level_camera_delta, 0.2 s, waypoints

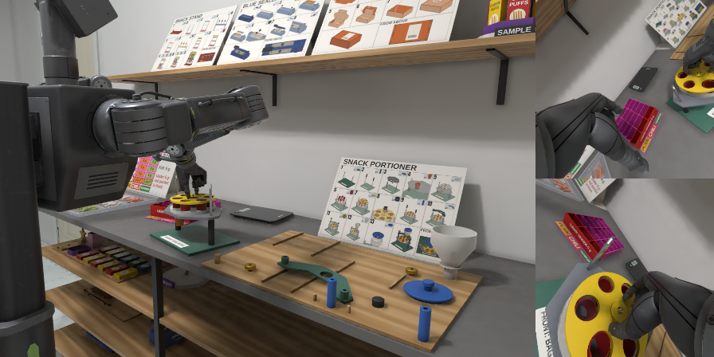R -243 261 1259, 4 100 -2, 29 1 96, 26, tips 13 13 104, 13 66 106, 5 37 63, -8 34 56, -17 32 50. L -473 89 1389, 0 100 0, -81 0 -59, 54, tips 13 6 104, 12 -85 105, 5 -36 62, -8 -34 55, -18 -32 50. Base. Camera 420, 0 16 99, 100 -1 0

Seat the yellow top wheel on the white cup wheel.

R500501500500498500499t500500500i500500499m500500500r500500500l499500500 L500500500499500499501t500500500i500500500m500500499r500500500l500500500 B500500500
